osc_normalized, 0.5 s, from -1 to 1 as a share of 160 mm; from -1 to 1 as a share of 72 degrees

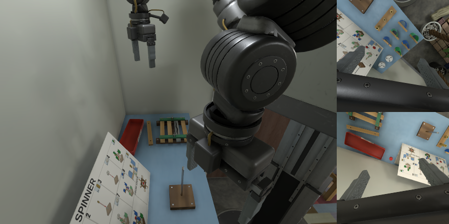R 354 -469 521, -1 0 -100, -3 100 0, 103. L 461 -6 422, 0 0 -100, 0 100 0, 110. Base. Camera 628 102 687, -47 -71 -53, -83 56 -1

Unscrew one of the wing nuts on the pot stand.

[-0.344, -0.264, -0.580, 0.014, 0.025, 0.217, -0.56, 0.000, 0.000, 0.000, 0.000, 0.000, 0.000, -1.00, 0.000, 0.000, 0.000]
